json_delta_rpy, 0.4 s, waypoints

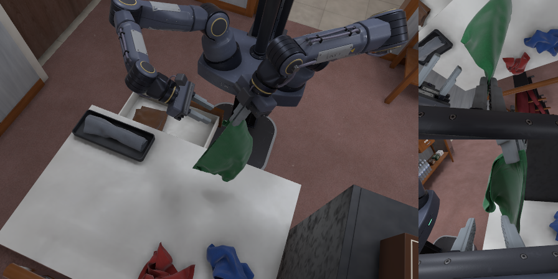R 488 -53 1181, -17 83 -54, 98 19 -1, 41. L 518 39 1245, 36 -29 -88, 62 78 0, 3. Base. Camera 959 98 1940, -45 -13 -88, -36 93 5

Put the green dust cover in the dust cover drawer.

{"right": {"position": {"x": -1.7, "y": 25.9, "z": -5.6}, "rotation": {"roll": -3.1, "pitch": -0.7, "yaw": 2.9}}, "left": {"position": {"x": -0.1, "y": 0.3, "z": 0.2}, "rotation": {"roll": 0.0, "pitch": 0.0, "yaw": -0.1}, "grip": 0.00}}
